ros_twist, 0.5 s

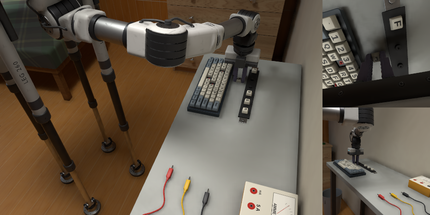R 591 426 14, 0 0 -100, 92 40 0, 17. Base. Camera 1001 -299 662, -56 46 -69, 70 71 -9

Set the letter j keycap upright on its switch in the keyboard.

twist: {linear: {x: -0.031, y: -0.061, z: 0.079}, angular: {x: 0.00, y: 0.01, z: -0.98}}
gripper: {position: 0.009}
cmd_vel: {linear: {x: 0.000, y: 0.000}, angular: {z: 0.000}}
